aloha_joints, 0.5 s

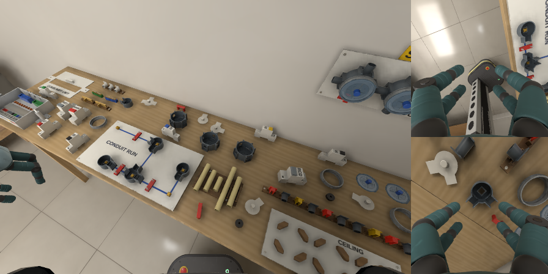R joints 96 122 -111 79 90 -74 -57, 140 -702 945, -1 0 -100, 97 24 -1, 58, tips 19 -37 131, 19 37 131, -19 37 131, -19 -37 131. L joints 79 112 -77 128 -85 89 -28, 298 442 1073, 1 0 -100, 71 -70 0, 46, tips 19 31 131, 19 -31 131, -19 -31 131, -19 31 131. Torso joints 784. Base. Head 0 52. Camera 125 -1 1477, 61 0 -79, 0 -100 0
[1.380, 1.951, -1.347, 2.230, -1.490, 1.558, -0.493, 0.41, 0.019, 0.031, 0.131, 0.019, -0.031, 0.131, -0.019, -0.031, 0.131, -0.019, 0.031, 0.131, 1.669, 2.135, -1.931, 1.376, 1.566, -1.292, -0.994, 0.52, 0.019, -0.037, 0.131, 0.019, 0.037, 0.131, -0.019, 0.037, 0.131, -0.019, -0.037, 0.131, 0.784, 0.000, 0.000, 0.000, -0.001, 0.909]

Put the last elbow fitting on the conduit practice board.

[1.380, 1.952, -1.348, 2.229, -1.490, 1.558, -0.493, 0.42, 0.019, 0.031, 0.131, 0.019, -0.031, 0.131, -0.019, -0.031, 0.131, -0.019, 0.032, 0.131, 1.771, 2.058, -2.215, 1.273, 1.625, -1.102, -1.014, 0.52, 0.019, -0.037, 0.131, 0.019, 0.038, 0.131, -0.019, 0.037, 0.131, -0.019, -0.038, 0.131, 0.784, 0.000, 0.000, 0.000, -0.001, 0.908]
